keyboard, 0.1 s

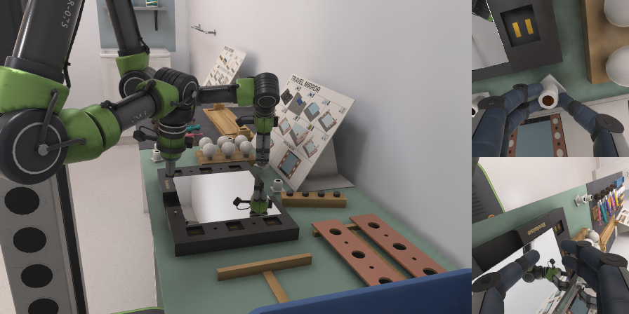R -149 374 907, -12 69 72, 2 -72 69, 27, tips 0 -23 145, 12 22 147, -12 22 146. L 94 449 1132, 1 100 0, 5 0 100, 16, tips 0 16 145, 12 -18 146, -12 -16 147. Base. Camera 505, 1 37 93, 100 -3 0

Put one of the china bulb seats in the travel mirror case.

L> a10 r21 s5 e5 x15
